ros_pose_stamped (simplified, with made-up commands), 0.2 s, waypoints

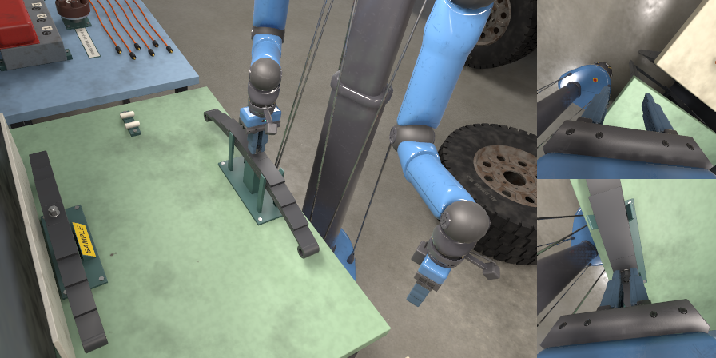R 241 -111 1003, 0 -1 -100, 89 -46 0, 17. L 350 410 993, 0 1 -100, 100 0 0, 58. Base. Camera 977 365 1775, -61 -35 -71, -59 80 10
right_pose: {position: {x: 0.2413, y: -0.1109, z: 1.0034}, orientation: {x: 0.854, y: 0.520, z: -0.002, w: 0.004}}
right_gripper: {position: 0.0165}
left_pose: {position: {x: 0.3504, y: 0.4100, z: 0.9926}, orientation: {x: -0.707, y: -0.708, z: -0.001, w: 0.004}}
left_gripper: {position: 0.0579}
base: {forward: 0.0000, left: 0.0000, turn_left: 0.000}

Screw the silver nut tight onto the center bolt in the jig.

right_pose: {position: {x: 0.2405, y: -0.1090, z: 1.0031}, orientation: {x: 0.918, y: 0.396, z: 0.000, w: 0.000}}
right_gripper: {position: 0.0315}
left_pose: {position: {x: 0.3500, y: 0.4108, z: 0.9924}, orientation: {x: -0.707, y: -0.708, z: -0.001, w: 0.004}}
base: {forward: -0.0001, left: 0.0001, turn_left: 0.000}
